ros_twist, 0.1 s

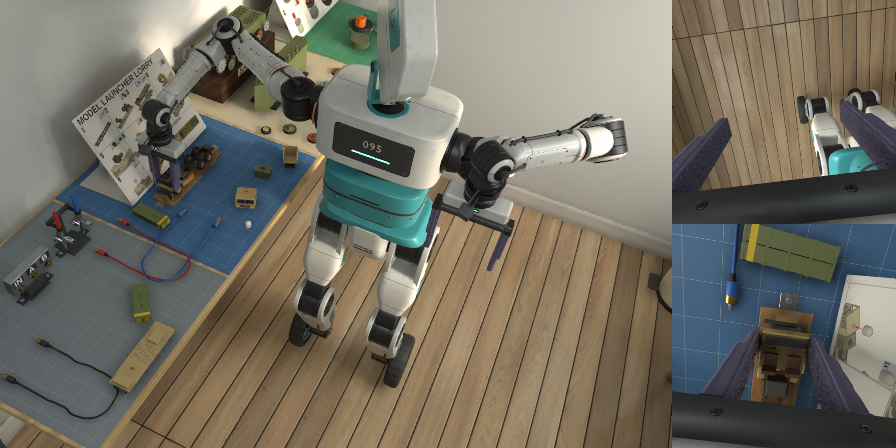R 182 -599 842, 1 0 -100, -1 -100 0, 57. L 339 281 1184, 0 0 -100, 0 -100 0, 128. Base. Camera 1269 308 2191, -64 -21 -74, -40 91 9

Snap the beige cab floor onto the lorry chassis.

right_twist: {linear: {x: -0.007, y: -0.004, z: 0.011}, angular: {x: 0.00, y: 0.00, z: 0.00}}
right_gripper: {position: 0.047}
left_twist: {linear: {x: 0.000, y: 0.000, z: 0.000}, angular: {x: 0.00, y: 0.00, z: 0.00}}
left_gripper: {position: 0.128}
cmd_vel: {linear: {x: 0.000, y: 0.000}, angular: {z: 0.00}}
